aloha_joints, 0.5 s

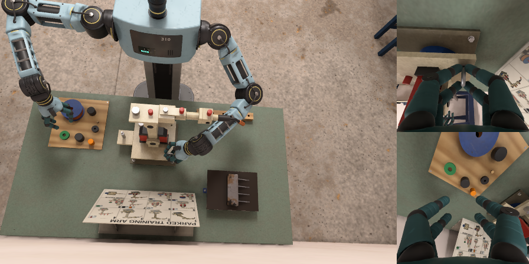R joints 77 99 -84 123 -89 69 79, 392 -379 191, 21 15 -97, -57 82 1, 45, tips 19 -31 131, 19 31 131, -19 30 131, -19 -30 131. L joints 46 42 -60 94 -94 66 39, 479 81 95, 0 -58 -81, 100 3 -2, 2, tips 19 10 130, 19 -8 131, -19 -8 131, -19 8 131. Torso joints 673. Base. Camera 797 96 1325, -33 9 -94, -5 99 11
[0.804, 0.730, -1.042, 1.637, -1.637, 1.155, 0.689, 0.02, 0.019, 0.010, 0.130, 0.019, -0.008, 0.131, -0.019, -0.008, 0.131, -0.019, 0.008, 0.131, 1.352, 1.727, -1.464, 2.149, -1.547, 1.201, 1.375, 0.40, 0.019, -0.031, 0.131, 0.019, 0.031, 0.131, -0.019, 0.030, 0.131, -0.019, -0.030, 0.131, 0.673, 0.000, 0.000, 0.000]

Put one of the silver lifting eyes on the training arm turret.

[0.817, 0.738, -1.035, 1.657, -1.631, 1.171, 0.687, 0.25, 0.019, 0.025, 0.130, 0.019, -0.024, 0.131, -0.019, -0.023, 0.131, -0.019, 0.024, 0.130, 1.352, 1.727, -1.464, 2.149, -1.547, 1.201, 1.375, 0.41, 0.019, -0.031, 0.131, 0.019, 0.030, 0.131, -0.019, 0.031, 0.131, -0.019, -0.031, 0.131, 0.673, 0.000, 0.000, 0.000]
